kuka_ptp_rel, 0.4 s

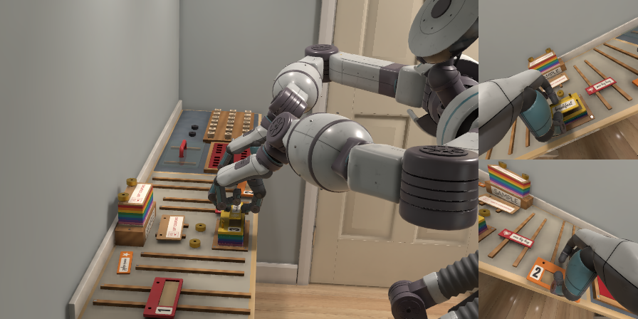R joints 127 51 -97 130 50 -75 92, 664 -96 23, 0 14 -99, 100 -6 -1, 12, tips 24 36 134, 26 81 136, 9 54 93. L joints -40 117 73 130 58 -63 80, 667 185 61, 0 -15 -99, -100 -1 0, 11, tips 24 -36 134, 27 -78 136, 9 -56 80. Torso joints 278. Base. Camera 616 1489 681, 3 -94 -35, -100 -5 4

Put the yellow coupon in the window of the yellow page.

R: PTP_REL {A1 -0.05, A2 0.10, A3 -0.01, A4 -0.06, A5 0.00, A6 0.14, A7 -0.09}
L: PTP_REL {A1 -0.97, A2 0.89, A3 -0.87, A4 -0.21, A5 -1.89, A6 0.54, A7 1.45}
L: GRIP(0.0)
